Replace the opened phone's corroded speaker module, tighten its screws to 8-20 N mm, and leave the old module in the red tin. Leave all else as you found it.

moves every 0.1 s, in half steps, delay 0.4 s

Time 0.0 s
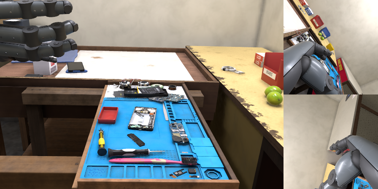C521 R472500340586483548551529419096t517487622i529606624m506607625r482607621e372574317 L414543471543488411410493457096t517513622i529394624m506393625r482393621e302572448

hold
B501500506
B502500520
R501500502 B503500537
R501500504 L498500504 B503500545
B503500537
B502500518
R501500494 L502500496
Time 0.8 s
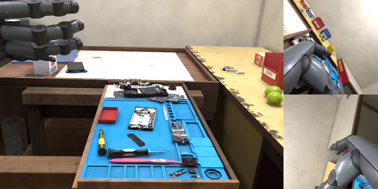C521 R475501347583483553555530422096t517487622i529606623m506607625r482607621e375574320 L410543475548489413412493453096t517513622i529394624m506393625r482393621e299572447

hold
hold
hold
R498500501
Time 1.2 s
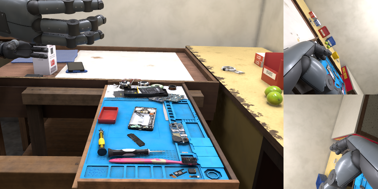C521 R477501359579483559561530426096t517487622i529606623m506607625r482607621e380574325 L403543482554488417416493446096t517513622i529394624m506393625r482393621e295572446

hold
hold
hold
hold
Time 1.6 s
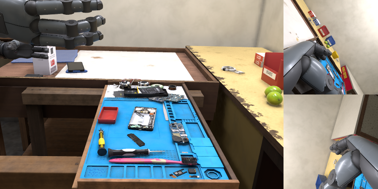C521 R477501358580483558560529426096t517487622i529606623m506607625r482607621e379574324 L404543482554488416416493447096t517513622i529394624m506393625r482393621e295572446

Rr500499500
Rr502482501
Rr504452490
Rr505438462
Rr503455450
Rr501481461
Rr500497480
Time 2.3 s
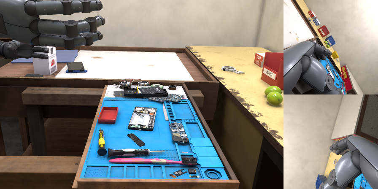C521 R477501358580483558560530426096t517487622i529606623m506607625r483596622e379574324 L404543482554488416416493447096t517513622i529394624m506393625r482393621e295572446

Rr500500492
R502500499497500500500t500502501i500498501m500498500r500500495
R511510491480494498500t500504501
R522522480459486497500t500514504i500493502m500493501r500500497
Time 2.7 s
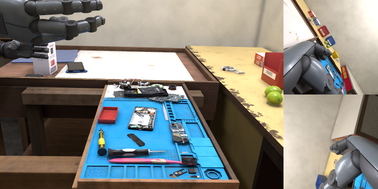C521 R477501358580483558560530426096t517487622i529606623m506607625r487541573e379574324 L404543482554488416416493447096t517513622i529394624m506393625r482393621e295572446

R529528472448482495500t500502501i500497501m500496500r500499500e497476393
R530528471442480495500t500505500i499494500m500494500e499464383
R529528475441480493500t500502499r500500501e500454388
R528526478441480493500t500504500i500495500m500494500e502444394
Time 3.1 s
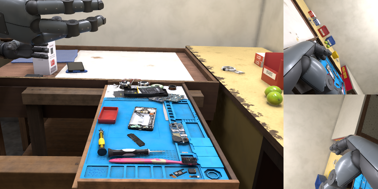C521 R478502358577489562563521425096t517490623i529604624m506605625r487541567e379573316 L403543482554488416416493447096t517513622i529394624m506393625r482393621e295572446

R527524479442482495500t500504500i500496500e506434401
R527524479441482496500t500505500i499493500m500494500
R526524482441480496500i500496500m500495500
R526524482442480495500t500506500i500495500m500494500
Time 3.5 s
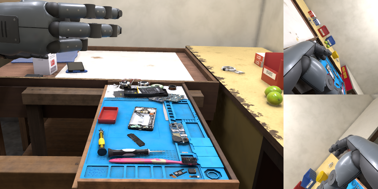C521 R484509352567515572574488434084t517497624i528597625m506599625r487540567e379564292 L404543482554488416416493447096t517513622i529394624m506393625r482393621e295572446

R526524482442480495500i500496500m500495500
R526524482442482495500t500506500i499494500m500494500e512394442
R526524482442482495500t500510500i499490500m500490500
R528526483442480495500t500506500i500498500m500497500r500500499
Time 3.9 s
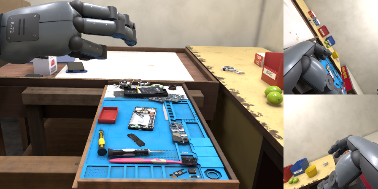C521 R490516348558544569581460457073t517502624i528591625m506592625r487540567e381546274 L404543482554488416416493447096t517513622i529394624m506393625r482393621e295572446

R528528483442480495500t500499500i500500499m500499500r500499500
R528530483442482495500t500502500i500497500m500496500r500499500
R526530482445482495500t500508500i499490500m500489500
R526528482451484496500t500511500i499488500m500488500
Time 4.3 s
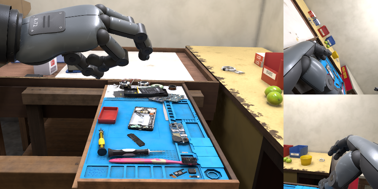C521 R495522343551569552583445490056t517511624i527582625m506583625r487540567e385523264 L404543482554488416416493447096t517513622i529394624m506393625r482393621e295572446

R517518489469490496500t500510500i500495500m500494500r500501500
R506506495489496499500t500503500i500495500m500496500
Rt500503500
Rt500506498i500495499m500494498r500500499
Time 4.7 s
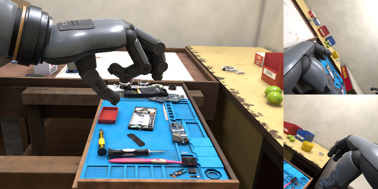C521 R501529338548583527580446526045t517515624i526577625m506576625r487540567e390503263 L404543482554488416416493447096t517513622i529394624m506393625r482393621e295572446

Rt500502500i500499500m500499500r500499500
Rt500506499i500497499m500498499r500500499 Lr500501500
Rt501511498i500495499m500496499r500500497 Lr502518501
Rt501518495i499491498m500492497 Lr504547491
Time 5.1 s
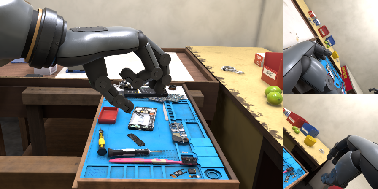C521 R503530337548585521578448533032t517522624i526571625m506571625r487540567e390501263 L403543482554488416416493447096t517513622i529394624m506393625r482393621e295572446

Rr500500497 Lr505563462
Rr500500497 Lr503546446
Rt500502499i500499500m500499500r500500497 Lr501520457
Rr500500497
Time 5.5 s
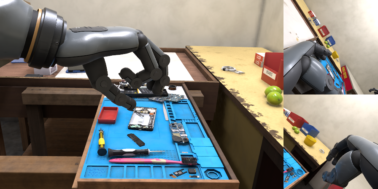C521 R503530337548585521578448533019t518531622i525566624m506566623r487540564e390501263 L404543482554488416416493447096t517513622i529394624m506393625r483404622e295572446

Rr500500497 Lr500500494
Lr500500498
Rt499481505i501510502m500509503r500499506
Rr500499506 L503500500
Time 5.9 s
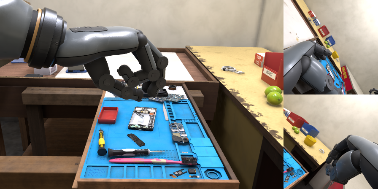C521 R503530337548585521578448533002t518542618i525561623m506561622r487540561e390501263 L404543482554488416416493447096t517513622i529394624m506393625r487460570e295572446

Rt499484504m500508502r500500506 L510500497503500500500
Rr500501503 L521500494507500499500
Rr500501502 L532500492510500497500
L545500490513500497500
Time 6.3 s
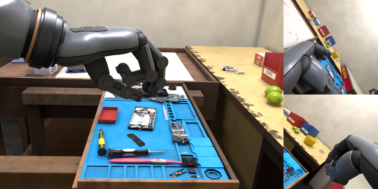C521 R503530337548585521578448533015t518534621i525566624m506565623r487539562e390501263 L404543482554488416416493447096t517513622i529394624m506393625r487460567e295572446

L556498484518500496500
L567496478523498494500
L577492472529498495500
L585488466533498494500
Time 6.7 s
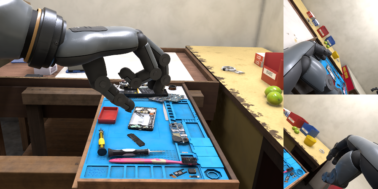C521 R503530337548585521578448533031t517523624i526571625m506571624r487540566e390501263 L409544480554493416416497447096t517513622i529394623m506393625r487460567e299572448

L593484460538498490500
L597478451544500488500e563494534
L601470443552500485500e565488538
L602464435556498481500e571484535
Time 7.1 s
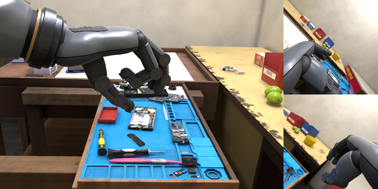C521 R503530337548585521578448533031t517523624i526571625m506571624r487540566e390501263 L424543475554506416416511447096t517513622i529394623m506393625r487460567e309573453

L601454425563498476500e577478533
L598444415570498470500e582472532
L594434403578500464500e586464531
L584428393583502457500e585456530
